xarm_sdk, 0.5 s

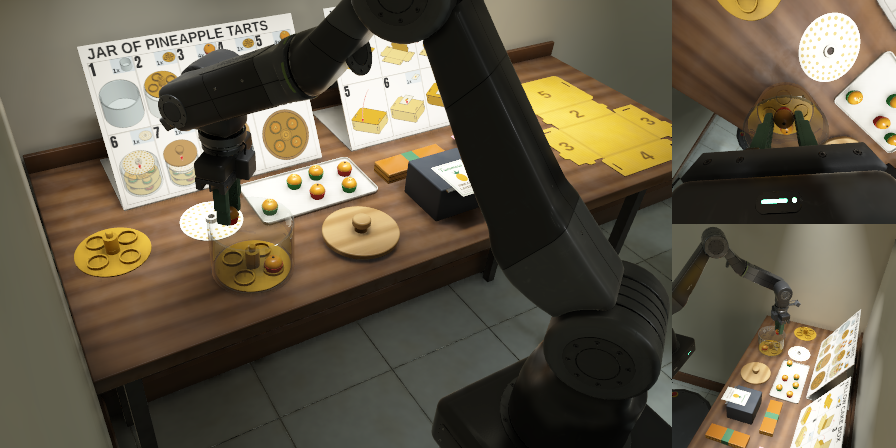R 573 258 115, 0 0 -100, 71 -71 0, 30. Base. Camera -199 518 739, 67 -40 -63, -48 -87 4
arm.set_servo_cartesian([572.9, 258.1, 114.9, -179.9, 0.1, 45.1])
arm.set_gripper_position(230)
base.move(0.0, 0.0, 0.0)

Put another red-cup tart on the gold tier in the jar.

arm.set_servo_cartesian([573.0, 258.1, 35.9, -179.9, 0.1, 45.1])
arm.set_gripper_position(227)
base.move(0.1, 0.0, 0.0)
